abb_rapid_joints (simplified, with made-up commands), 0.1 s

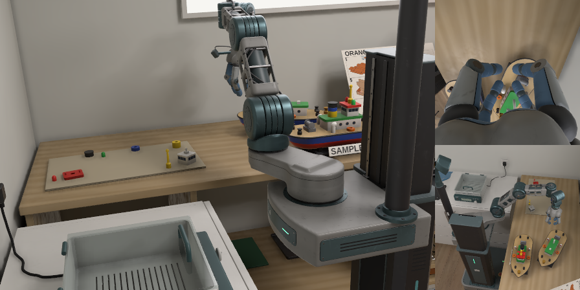R joints 66 26 33 57 48 90 -3, 61 -586 185, 0 -1 -100, -72 -69 0, 35, tips 0 -27 157, 27 0 157, 0 27 157, -26 0 157. Torso joints 576. Base. Camera 548 1013 557, -22 -92 -32, -97 25 -4
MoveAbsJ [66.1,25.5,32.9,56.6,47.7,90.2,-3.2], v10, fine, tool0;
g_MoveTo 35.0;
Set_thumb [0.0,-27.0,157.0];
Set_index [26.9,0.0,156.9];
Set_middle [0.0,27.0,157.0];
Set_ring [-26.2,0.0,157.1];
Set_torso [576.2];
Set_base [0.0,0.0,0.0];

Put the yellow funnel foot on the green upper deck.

MoveAbsJ [60.1,24.4,35.4,54.7,55.4,90.0,-10.3], v400, fine, tool0;
g_MoveTo 35.9;
Set_thumb [0.0,-27.4,157.5];
Set_index [28.2,0.0,157.3];
Set_middle [0.0,27.9,157.5];
Set_ring [-28.0,0.0,156.7];
Set_base [0.1,-0.1,0.0];
